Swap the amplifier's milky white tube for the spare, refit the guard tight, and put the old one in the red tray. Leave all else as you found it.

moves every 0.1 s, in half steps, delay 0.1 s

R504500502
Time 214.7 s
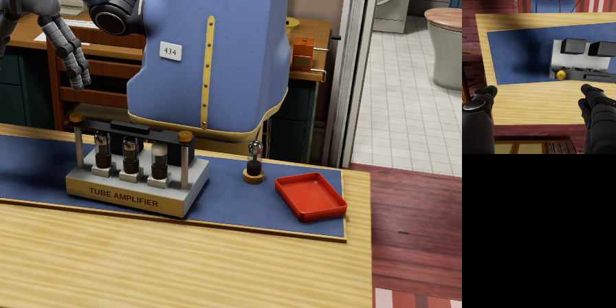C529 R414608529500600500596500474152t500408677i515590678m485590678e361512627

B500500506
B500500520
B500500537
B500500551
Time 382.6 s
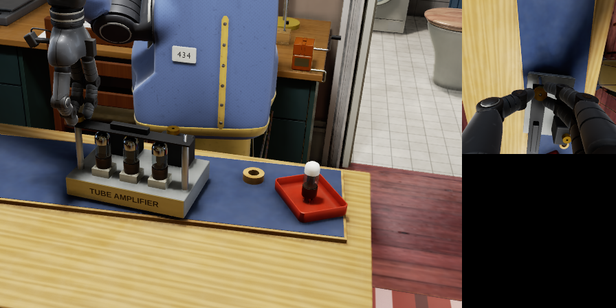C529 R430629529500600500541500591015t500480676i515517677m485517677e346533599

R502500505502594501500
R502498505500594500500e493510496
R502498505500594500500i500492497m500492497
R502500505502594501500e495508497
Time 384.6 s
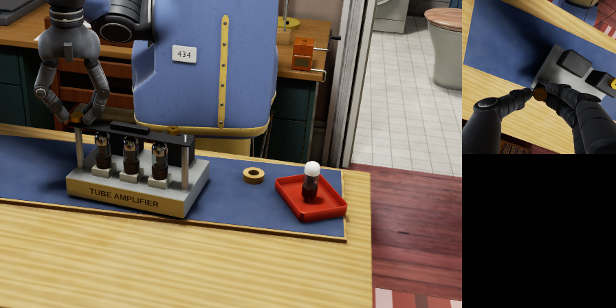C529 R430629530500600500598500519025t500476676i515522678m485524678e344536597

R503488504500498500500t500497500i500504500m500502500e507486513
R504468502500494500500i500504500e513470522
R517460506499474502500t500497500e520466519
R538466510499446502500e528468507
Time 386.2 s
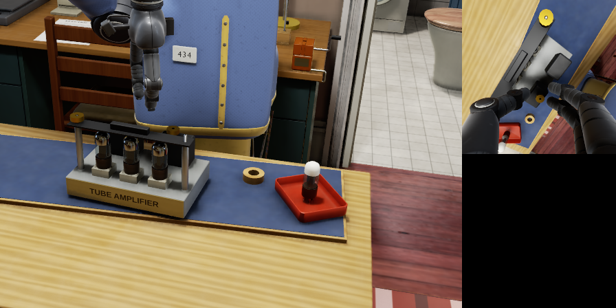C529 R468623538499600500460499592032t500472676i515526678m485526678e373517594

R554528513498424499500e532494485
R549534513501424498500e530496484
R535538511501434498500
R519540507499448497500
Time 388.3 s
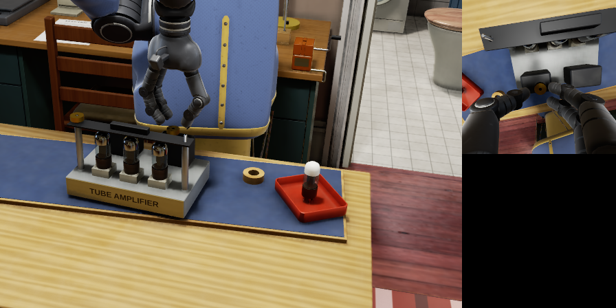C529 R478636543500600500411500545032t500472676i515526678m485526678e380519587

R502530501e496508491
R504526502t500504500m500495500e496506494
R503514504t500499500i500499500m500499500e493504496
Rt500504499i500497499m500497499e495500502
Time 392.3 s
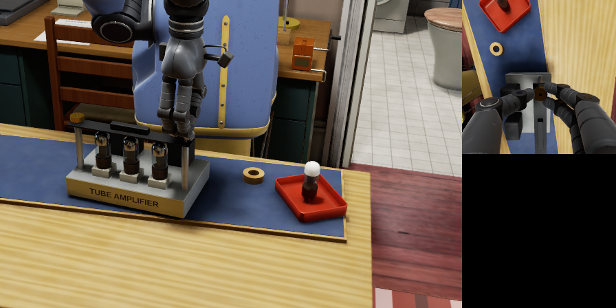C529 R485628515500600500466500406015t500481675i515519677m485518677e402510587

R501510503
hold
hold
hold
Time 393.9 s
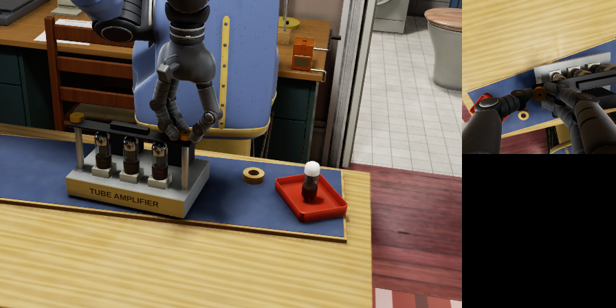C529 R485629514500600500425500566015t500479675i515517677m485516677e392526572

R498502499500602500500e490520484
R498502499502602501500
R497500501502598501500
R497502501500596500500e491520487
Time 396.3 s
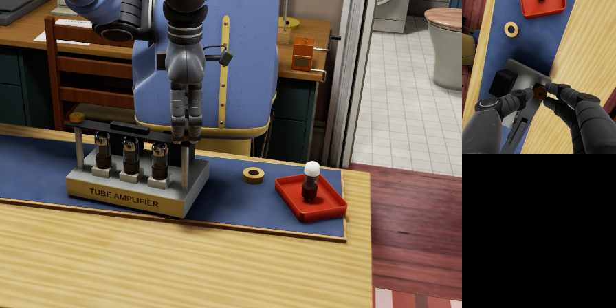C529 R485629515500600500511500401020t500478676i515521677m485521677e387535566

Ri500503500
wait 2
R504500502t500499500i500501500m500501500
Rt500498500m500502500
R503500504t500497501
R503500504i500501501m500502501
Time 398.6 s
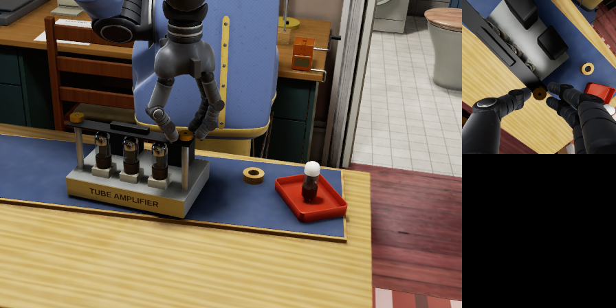C529 R485628514501600500571500570029t500474677i515525678m485525678e395519579

R504502500497400501500
R504500502500398500500e525472526
R504500502500398500500
R504500502498398499500
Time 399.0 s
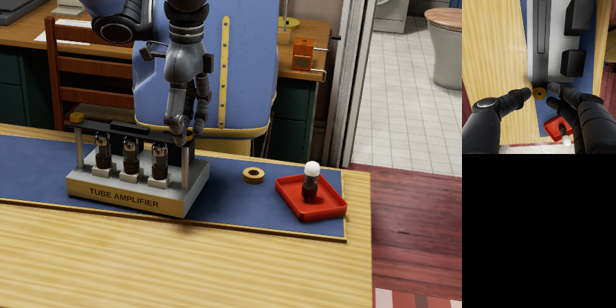C529 R485628514500600500512500599029t500474677i515525678m485525678e401513584

R505500503498398499500e524472528
R503502504498398499500
R504500504498398499500
R504500504498398499500e530474529
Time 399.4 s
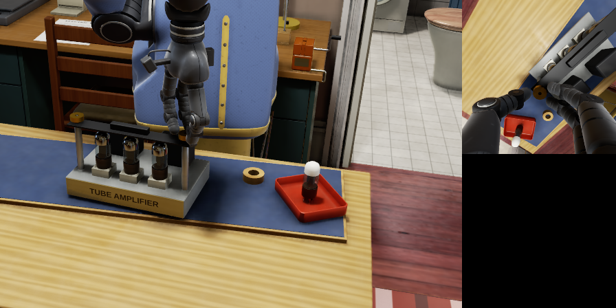C529 R486628514500600500433500574029t500474677i515525678m485525678e406508590

R504500502498398499500
R503500504498398499500
R503502504500398500500e534478530
R502502505500398500500
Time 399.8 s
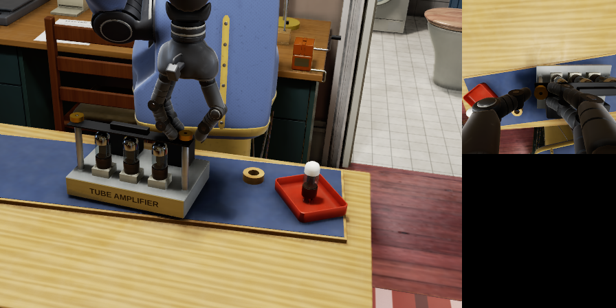C529 R486628514500600500401500516029t500474677i515525678m485525678e413502596

R502500505498398499500
R502500505498394499500e536478531
R500500504498394499500
R501502503498400499500
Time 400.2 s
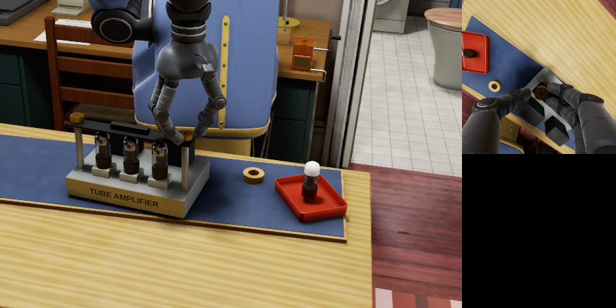C529 R486628515500600500424500434029t500474677i515525678m485525678e421498603

R501502503498406499500t500505500i500496500m500495500e516494512
R501502503500406500500m500494500e502500501
R499504502500408500500t500505500i500496501m500494500e497502496
R501504503500434500500t500505500i500496501m500500499
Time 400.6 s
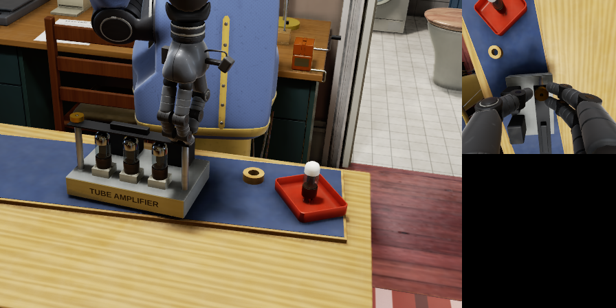C529 R485628515500600500476500403020t500478677i515522678m485521678e423497605

R503502504500472500500i500495500
Rt500503499i500497499m500496499
R504502502t500507497i500493497m500490498
Rt500512494i500489495m500486496
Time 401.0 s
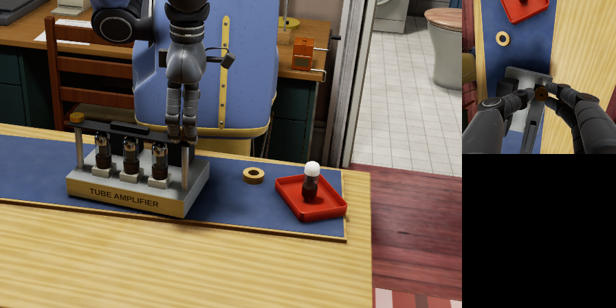C529 R485628515500600500488500401017t500481677i515520678m485521678e424497605

R504502502500502500500t500513494m500486496e492502494
R505502503500532500500t500514494i500490496e452520467
R505500503500572500500t500513495e409546432
R504500500500596500500e415550433
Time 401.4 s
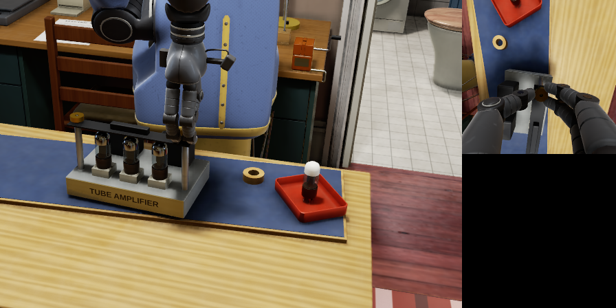C529 R485629515500600500464500407014t500482676i515519677m485519678e414501598

R504500500500604500500
R505500503502606501500
R504500502502604501500
R502500501502604501500
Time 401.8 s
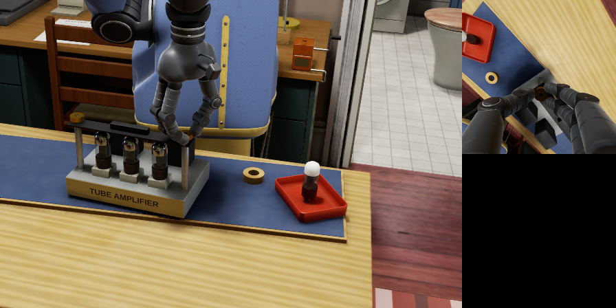C529 R486629514500600500406500466014t500482676i515518677m485519678e405508589

R502500501500604500500e477524475
R502500501500604500500
R501500503502604501500
R501500503502604501500e481526475
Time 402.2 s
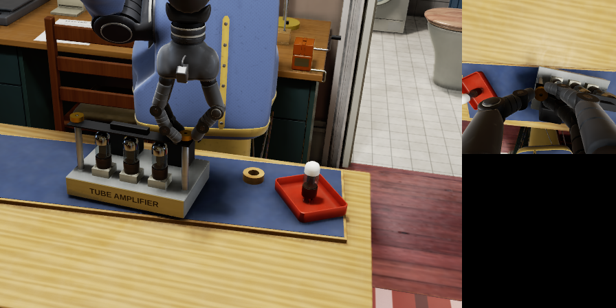C529 R486629514501600500405501532014t500482676i515518677m485518678e400514583

R501500503502604501500
R500500504500604500500
R500500504500602500500e484522479
R500500504502600501500
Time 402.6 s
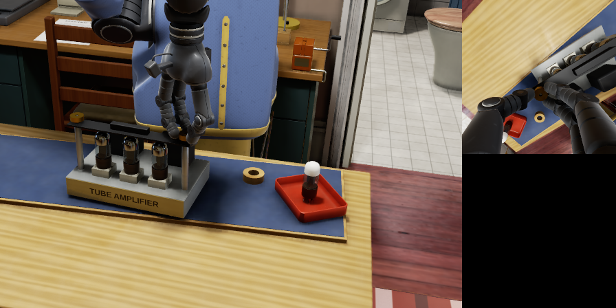C529 R485629513501600499454501589014t500481676i515518677m485518678e395520578

R500500504502600501500
R500500504502600501500e487524480
R502500505502600501500
R502500505502600501500
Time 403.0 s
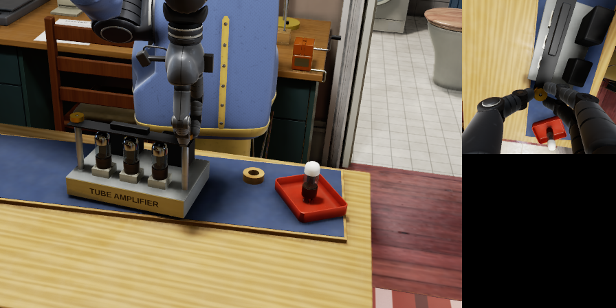C529 R485629514500600500535500594014t500481676i515517677m485517678e392525574

R502500505502600501500i500493498e490520484
R502500505502598501500
R502498505502600501500
R502500505502600501500e490520484
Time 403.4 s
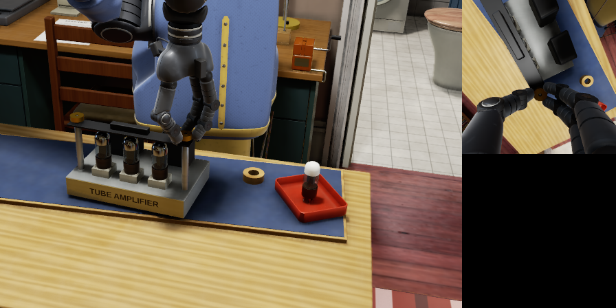C529 R484629514500600500584500554014t500481676i515517678m485518678e389530570

R502500505500598500500
R504498506500598500500e493516487
R503500504502598501500
R504500504502594501500e499510493
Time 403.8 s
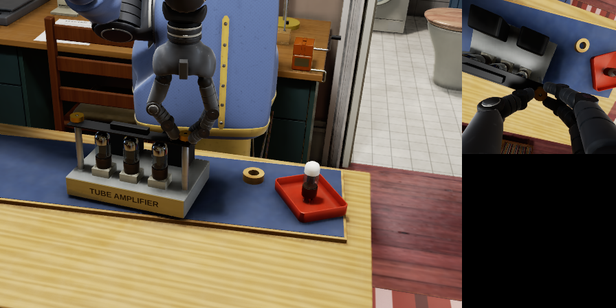C529 R484629514500600500597500475014t500481676i515517678m485518678e388534566

R504500504500590500500e504488509
R504500504500590500500e503490508
R504500504500594500500
R503500504501596498500t500510496i500495498m500493497e493516487
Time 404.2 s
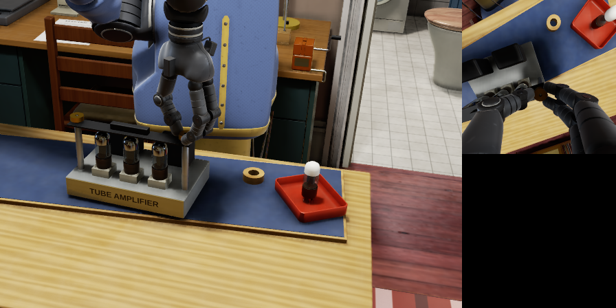C529 R485629515500600499566500425014t500481676i515517678m485518678e388534566

R504498502501594498500t500502499i500499499m500498499
R505498503502588501500t500499500i500501500m500501500e504492504
R504498502502560501500t500498500i500502500m500502500e510478516
Rt500497500i500504500m500503500
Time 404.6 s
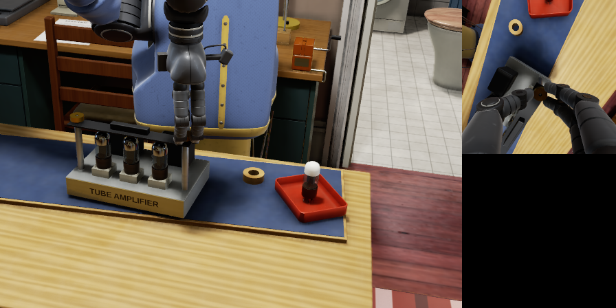C529 R485629515500600500512500401018t500479677i515519678m485520678e388534567

Rt500495500i500506500m500505500
Rm500505500
hold
Rm500501500
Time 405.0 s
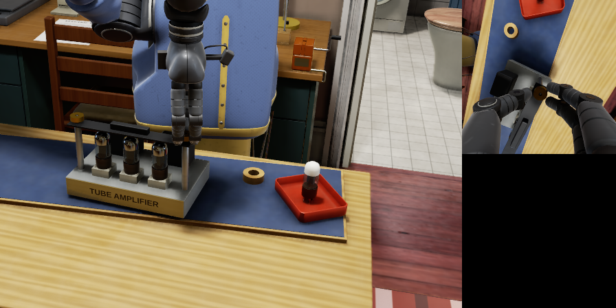C529 R485628515500600500510500401028t500474677i515524678m485525678e388533567

R503500504500486500500
R501500503498448499500e504486511
R500498500498416499500
R500498500497402501500e509478518
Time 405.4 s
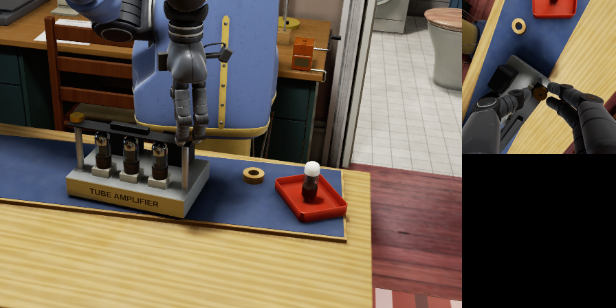C529 R485628515500600500543500410029t500474677i515525678m485525678e389531569

R500500500499402502500
R502500501500402500500e511476519
R502502501500402500500
R500500500498402499500e510476521
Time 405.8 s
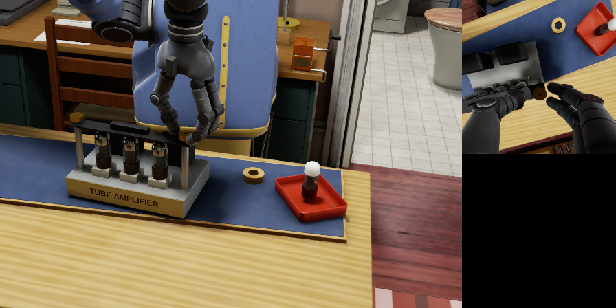C529 R485628514500600500593500463029t500474677i515525678m485525678e391526572

R502502501498402499500
R502500501498402499500e514476521
R503500499500402500500
R503500499500402500500e519474521
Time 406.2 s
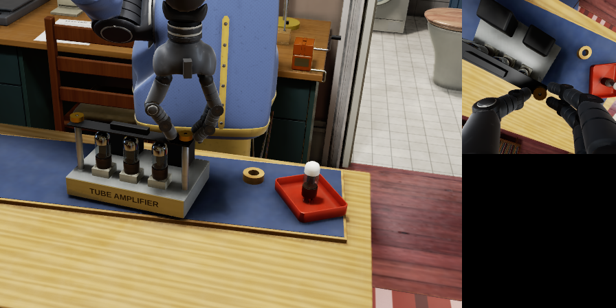C529 R485628514500600500594500535029t500474677i515525678m485525678e394522576

R503502499498402499500
R504500502498402499500e517474524
R504500502497400501500
R505500503497398501500
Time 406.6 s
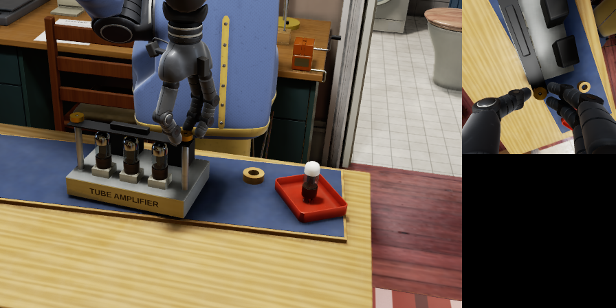C529 R485628513500600500546500589029t500474677i515525678m485525678e398516581

R505500503498396499500e522472527
R504502502500396500500
R503502504498398499500
R504502502498398499500e524474528
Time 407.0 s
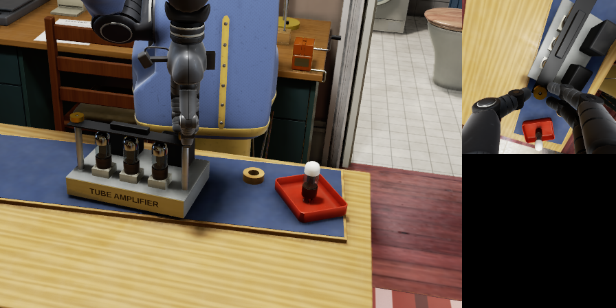C529 R485628514500600500462500592029t500474677i515525678m485525678e403511586

R503500504498396499500
R504498504498396499500
R504500504498398499500e530476530
R503500504500398500500
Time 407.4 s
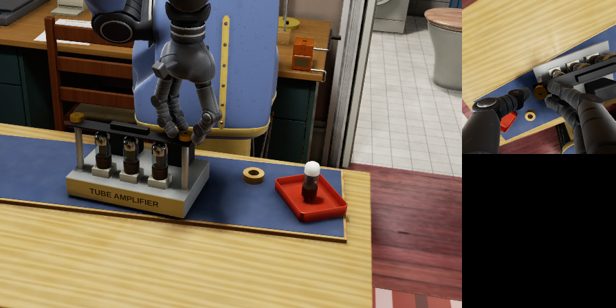C529 R486628514500600500412500548029t500474677i515525678m485525678e409505593

R504500504500398500500
R503500504498398499500
R500502504498398499500e533476532
R500500504498398499500
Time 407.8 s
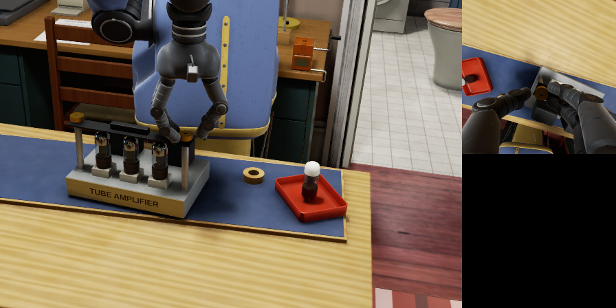C529 R486628514500600500404500474029t500474677i515525678m485525678e416500599

R502502505498398499500
R500504504500402500500
R501504503500404500500t500505500i500496500m500494500e523490516
R501502503498406499500e507496508
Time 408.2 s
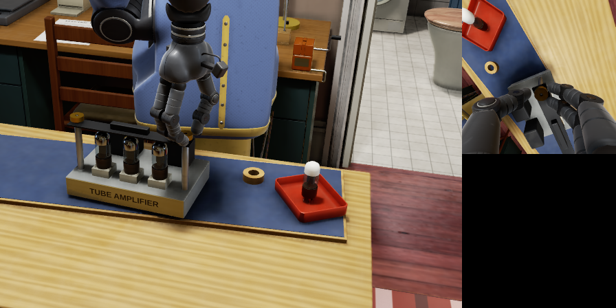C529 R486629515500600500454500411025t500476677i515523678m485523679e423497604

R499504502498410499500t500505500i500496500m500494500e497500501
R501502503500438500500t500505500i500496500m500500499
R504502502500474500500i500496500
Rt500500499i500499500
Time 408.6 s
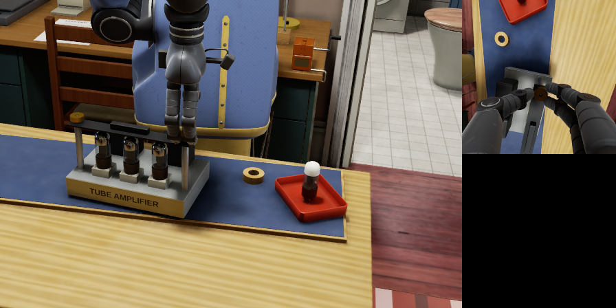C529 R485629515500600500490500401018t500480677i515520678m485521678e424497605

Rt500505498i500498499m500494499
Rt500510496i500494498m500489498
R502500501500504500500t500515494i500490496m500486496e490504493
R504500502500536500500e449524463
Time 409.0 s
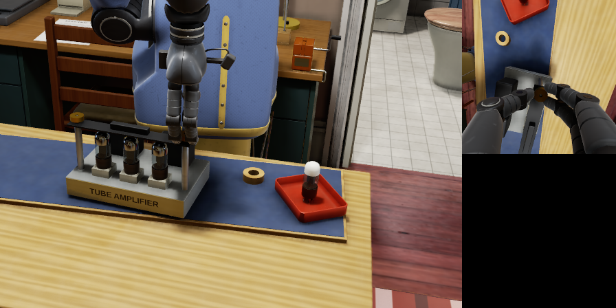C529 R485629515500600500486500401015t500481676i515517677m485519678e423497604

R504502502500576500500t500514494i500492497e410548430
R503500499500598500500m500487496e420548436
R504500500502604501500
R505500503502604501500
